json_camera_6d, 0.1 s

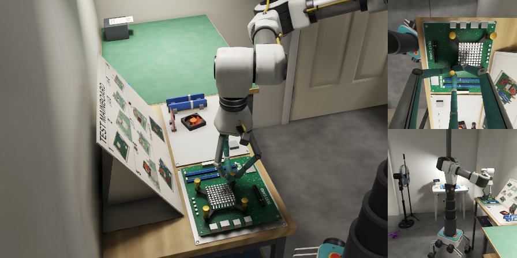R 96 111 889, 6 80 60, -95 -13 28, 9, tips 0 -11 198, 11 0 198, -6 10 198. Camera 681, -6 -80 -60
{"arm": {"position": [0.096, 0.111, 0.889], "rotation": [-0.302, 0.583, -0.754, -0.951, -0.134, 0.278], "gripper": 0.009, "thumb": [0.000, -0.011, 0.198], "index": [0.011, 0.000, 0.198], "middle": [-0.006, 0.010, 0.198]}}

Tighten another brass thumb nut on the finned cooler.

{"arm": {"position": [0.096, 0.110, 0.889], "rotation": [-0.423, 0.566, -0.708, -0.904, -0.211, 0.372], "gripper": 0.025, "thumb": [0.001, 0.010, 0.190], "index": [-0.023, -0.002, 0.184], "middle": [0.011, -0.021, 0.184]}}
